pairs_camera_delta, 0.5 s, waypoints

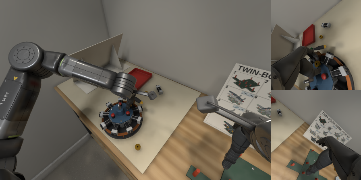R 246 135 304, 7 73 68, 67 -54 51, 96, tips 15 -12 123, 21 106 124, 4 106 125, -13 107 122, -28 104 102. L -31 71 604, -15 75 65, -21 62 -76, 28, tips 15 -26 124, 24 -68 126, 6 -69 125, -10 -40 64, -21 -39 57. Base. Camera 1398, -8 -73 -68

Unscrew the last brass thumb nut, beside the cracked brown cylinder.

R: position x=+0 y=+0 z=+0 rotation rx=+0.0 ry=+0.1 rz=+0.0 | L: position x=+0 y=+0 z=-1 rotation rx=+2.6 ry=+36.1 rz=+34.2 grip=-12 thumb thumb_x=+0 thumb_y=-2 thumb_z=+0 index index_x=+0 index_y=+9 index_z=+0 middle middle_x=+0 middle_y=+10 middle_z=+0 ring ring_x=+0 ring_y=+0 ring_z=+2 little little_x=+0 little_y=+0 little_z=+3 | base forward=+0 left=+0 turn_left=+0.0
